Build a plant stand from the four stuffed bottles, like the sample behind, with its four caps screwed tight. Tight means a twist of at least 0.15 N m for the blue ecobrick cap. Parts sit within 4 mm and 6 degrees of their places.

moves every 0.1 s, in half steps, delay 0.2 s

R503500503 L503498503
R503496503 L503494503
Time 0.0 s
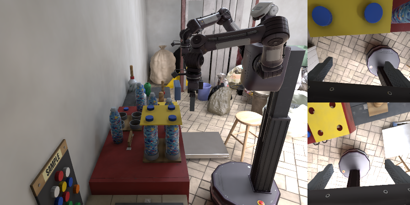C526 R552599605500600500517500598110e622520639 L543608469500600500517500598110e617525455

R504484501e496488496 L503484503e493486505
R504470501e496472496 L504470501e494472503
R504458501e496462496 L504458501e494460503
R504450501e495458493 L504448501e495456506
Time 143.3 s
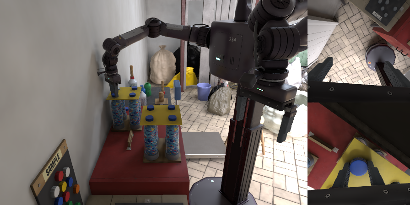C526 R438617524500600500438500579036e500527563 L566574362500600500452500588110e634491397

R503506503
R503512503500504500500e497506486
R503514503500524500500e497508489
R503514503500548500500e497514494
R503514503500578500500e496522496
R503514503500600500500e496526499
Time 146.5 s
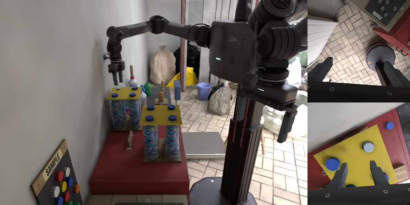C526 R444605553500600499528501596048e508525586 L567573362500600500452500588110e634491397

R512534611501464499500e526516543
R504550602500462500500e518518530
R499570589501462501500e508520515
R493588572501462501500e494524497
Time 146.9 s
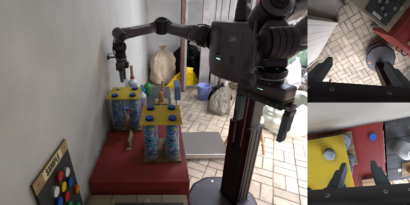C526 R446614576500600499500501600050e514529597 L566574362500600500452500588110e634490397

R491602551500464500500e481538482
R489608533500464500500e474550476
R492606517501464501500e476554470
R495598506500464503500e476552470
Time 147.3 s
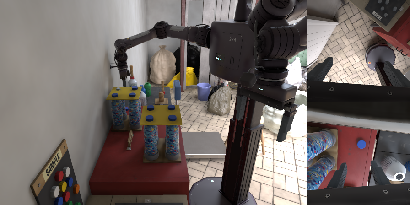C526 R443634586501600500476500597050e512537595 L566573362500600500452500588110e634490397

R499584501499470501500e480542465
R501568501500480500500
R501554499501488501500
R501542499500494503500
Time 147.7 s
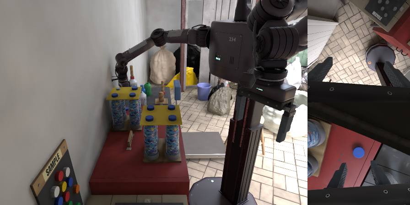C526 R442653588501600500455501589050e508546589 L566574362500600500452500588110e634491397

R503522500
hold
hold
hold
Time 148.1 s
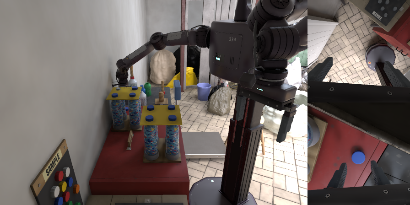C526 R442659588500600500452500588050e507550587 L566574362500600500452500588110e634491397

hold
hold
R503498497
R503496497
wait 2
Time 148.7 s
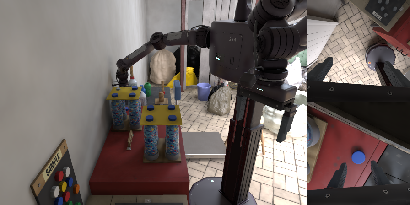C526 R442659587500600500453500588050e507550587 L566574362500600500452500588110e634491397

hold
R503514500
R503532500
R504542498
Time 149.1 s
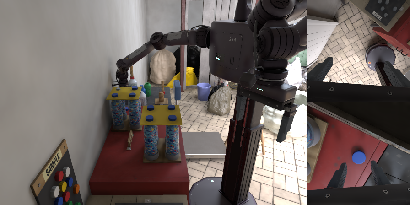C526 R442661587500600500453500588050e507551586 L567574362500600500452500588110e634491397

R503542500
R503534500
R503522500
R504514498500500500500
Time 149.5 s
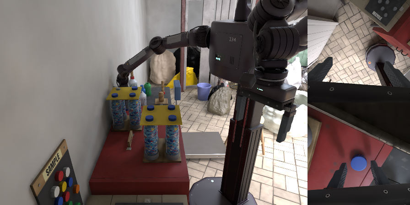C526 R442670587500600500453500588050e506557581 L566574362500600500452500588110e634491397

R506510500
hold
hold
R503498500500500500472
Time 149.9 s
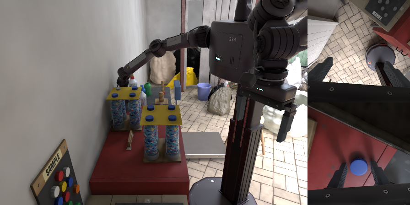C526 R442672587500600500453500588050e506560579 L566574362500600500452500588110e634491397

hold
hold
hold
hold
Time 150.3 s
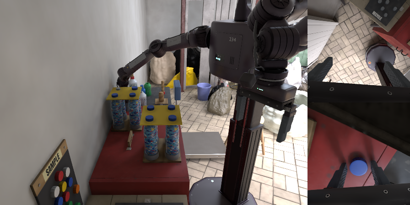C526 R442672587501600500453500588042e506560579 L566574362500600500452500588110e634491397

hold
hold
hold
R503482500
R503466500
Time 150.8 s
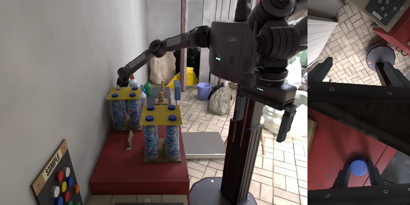C526 R442672587501600500453500588036e506560579 L566574362500600500452500588110e634491397

R506446500500504500500
R506428500500508500500
R508404500500514500500
R511386497500520500500e517436543
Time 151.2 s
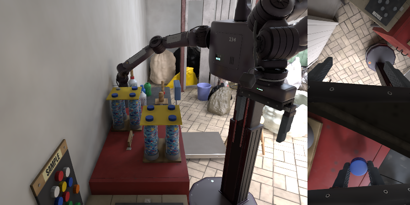C526 R442662587500600500455500589036e507552586 L566574362500600500452500588110e634491397

R514378491500522500500
R516376482500524497500
R516378468500524497500
R509382451500524500500
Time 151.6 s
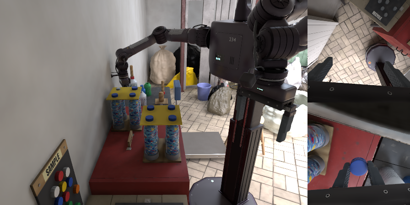C526 R444636586500600500470500595036e513540597 L567573362500600500452500588110e634491397

R503390435500524500500e491462483
R497402424501524499500e479452464
R491420415501524499500e471450449
R487440414500522500500e468454440
